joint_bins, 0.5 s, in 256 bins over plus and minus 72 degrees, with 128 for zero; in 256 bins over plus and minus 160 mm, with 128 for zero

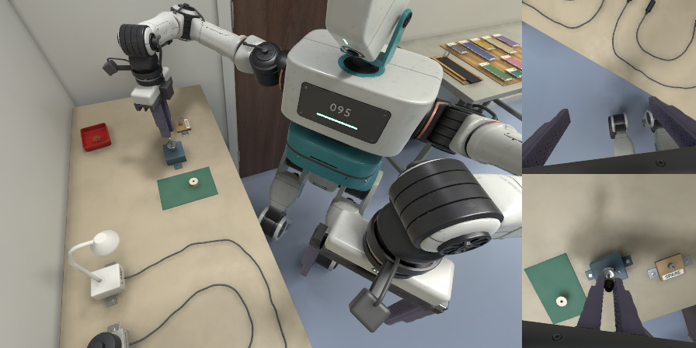R joints 65 98 -45 123 -76 105 -85, 293 -433 113, 0 0 -100, -92 -38 0, 15. L joints 121 29 -98 81 -64 101 -127, 485 151 215, 0 0 -100, 0 -100 0, 128. Torso joints 260. Base. Camera 658 76 654, -54 -29 -79, -51 86 4

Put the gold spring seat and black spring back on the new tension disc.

122 132 119 132 122 114 126 0 128 128 128 128 128 128 128 255 128 128 128 128
